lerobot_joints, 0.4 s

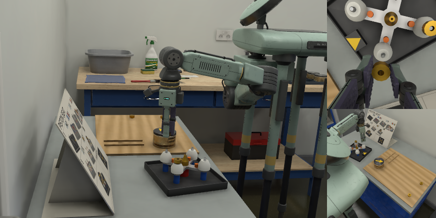R joints -89 112 82 82 -111 -101 -156, 616 383 1007, 0 0 -100, 36 93 0, 23. Torso joints 618. Base. Camera 874 1636 1415, -18 -95 -25, -98 18 5
{"j1.pos": -89.0, "j2.pos": 111.7, "j3.pos": 81.6, "j4.pos": 82.3, "j5.pos": -110.9, "j6.pos": -100.7, "j7.pos": -155.6, "grip.pos": 19, "t1.pos": 618.0, "forward.pos": 0.0, "left.pos": 0.0, "turn_left.pos": 0.0}

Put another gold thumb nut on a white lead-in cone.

{"j1.pos": -89.1, "j2.pos": 112.4, "j3.pos": 82.4, "j4.pos": 81.8, "j5.pos": -111.2, "j6.pos": -100.1, "j7.pos": -156.5, "grip.pos": 12, "t1.pos": 617.5, "forward.pos": 0.1, "left.pos": 0.1, "turn_left.pos": 0.0}
